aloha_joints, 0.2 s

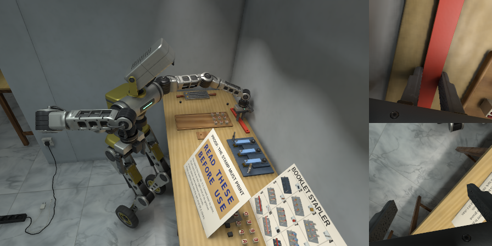R joints 3 124 20 111 130 -96 29, 318 -341 328, 0 0 -100, 0 100 0, 110. L joints 86 60 -110 42 107 -73 116, 468 582 15, 0 0 -100, -70 -71 0, 26. Torso joints 367. Base. Camera 792 -755 1009, -40 67 -63, 85 53 4
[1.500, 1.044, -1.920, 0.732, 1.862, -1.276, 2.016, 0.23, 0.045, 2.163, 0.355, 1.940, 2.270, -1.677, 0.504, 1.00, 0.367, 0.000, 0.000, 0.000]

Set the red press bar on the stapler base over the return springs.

[1.531, 1.052, -1.944, 0.751, 1.864, -1.285, 2.026, 0.18, 0.047, 2.162, 0.354, 1.940, 2.269, -1.679, 0.503, 1.00, 0.367, 0.000, 0.000, 0.000]
